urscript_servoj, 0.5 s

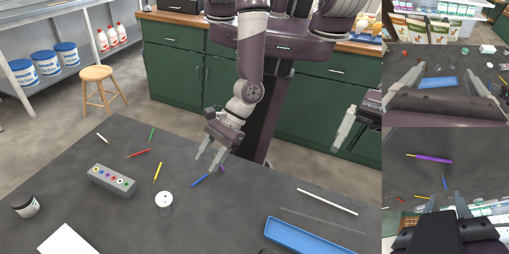R joints -32 56 28 73 88 -29 140, 550 -12 63, 55 -23 -80, 37 93 -1, 44. L joints 25 9 62 82 -52 -41 -159, 560 294 249, 85 -17 -49, -22 -98 -4, 94. Torso joints 839. Camera 941 133 542, -68 -34 -65, -46 89 1
servoj([-0.5547, 0.9852, 0.4960, 1.2690, 1.5285, -0.5061, 2.4397]) # right
rq_move(136) # right
servoj([0.4317, 0.1558, 1.0897, 1.4287, -0.8995, -0.7112, -2.7671]) # left
rq_move(0) # left
set_torso([0.839])

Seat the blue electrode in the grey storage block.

servoj([-0.5520, 1.0247, 0.4943, 1.2354, 1.5215, -0.5057, 2.4448]) # right
rq_move(179) # right
servoj([0.4329, 0.1587, 1.0885, 1.4266, -0.9020, -0.7114, -2.7657]) # left
